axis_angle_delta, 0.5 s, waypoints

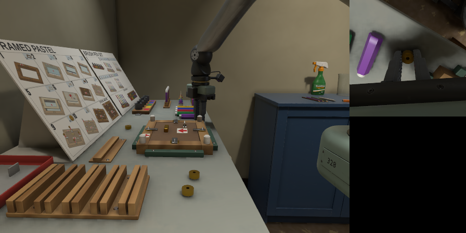R 320 -486 19, 0 0 -100, -56 83 0, 18. Base. Camera 392 326 219, 2 -97 -23, -100 -2 0

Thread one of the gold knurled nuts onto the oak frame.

position: 2.0 1.9 5.0; rotation: 0.00 0.00 1.00 51.5; gripper: 0.0
